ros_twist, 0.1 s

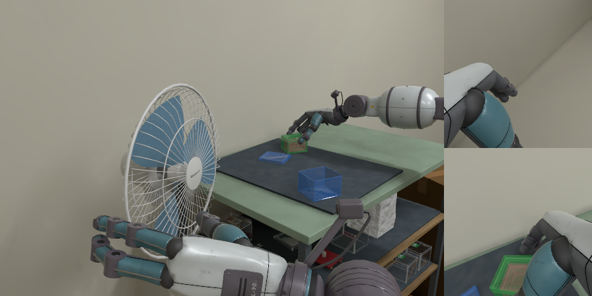R 904 -726 67, 57 51 -65, 67 -74 1, 57, tips 22 5 153, 21 111 154, 9 54 91. L 712 366 283, 92 -40 -2, -39 -89 -24, 119, tips 21 14 152, 30 -130 154, 6 -130 154. Base. Camera 420 722 537, 46 -83 -32, -88 -48 -3

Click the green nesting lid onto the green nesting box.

right_twist: {linear: {x: 0.000, y: 0.001, z: 0.014}, angular: {x: 0.00, y: 0.00, z: 0.00}}
right_gripper: {position: 0.057}
right_thumb: {thumb_x: 0.000, thumb_y: 0.000, thumb_z: 0.000}
right_index: {index_x: 0.000, index_y: 0.000, index_z: 0.000}
right_middle: {middle_x: 0.000, middle_y: 0.005, middle_z: 0.010}
left_twist: {linear: {x: 0.000, y: 0.000, z: 0.000}, angular: {x: 0.00, y: 0.00, z: 0.00}}
left_gripper: {position: 0.119}
left_thumb: {thumb_x: 0.000, thumb_y: 0.000, thumb_z: 0.000}
left_index: {index_x: 0.000, index_y: 0.000, index_z: 0.000}
left_middle: {middle_x: 0.000, middle_y: 0.000, middle_z: 0.000}
cmd_vel: {linear: {x: 0.000, y: 0.000}, angular: {z: 0.00}}
